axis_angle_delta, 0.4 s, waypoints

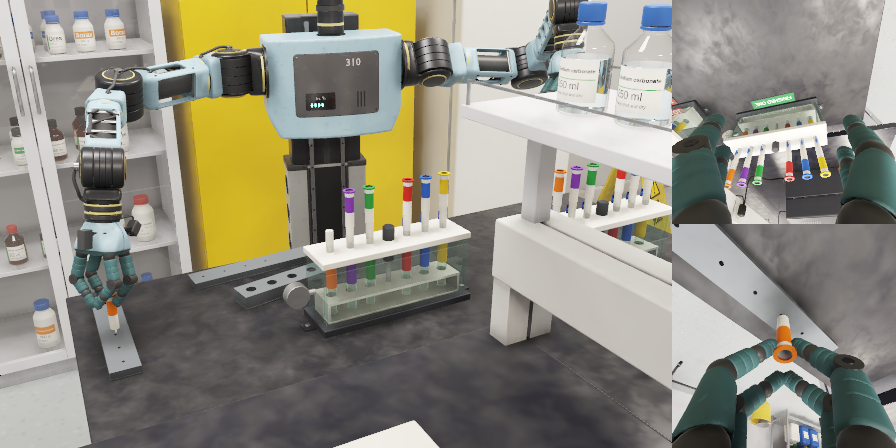R 577 -491 94, 24 -11 -96, 51 86 2, 9, tips 18 -12 131, 19 13 131, -19 5 128, -19 -6 128. L 341 461 293, 26 0 -97, 0 100 0, 112, tips 19 66 131, 19 -66 131, -19 -66 131, -19 66 131. Base. Camera 1608 -273 615, -91 16 -38, 18 98 -3

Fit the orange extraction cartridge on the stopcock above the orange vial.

right position: 0.5 13.2 7.9; rotation: -0.04 -0.03 -1.00 2.6; gripper: 0.0; thumb: 0.0 1.3 -0.5; index: 0.0 -2.0 -1.0; middle: 0.0 -1.0 -0.5; ring: 0.0 1.0 -0.6
left position: 0.0 0.0 0.0
base: 0.0 0.0 0.0
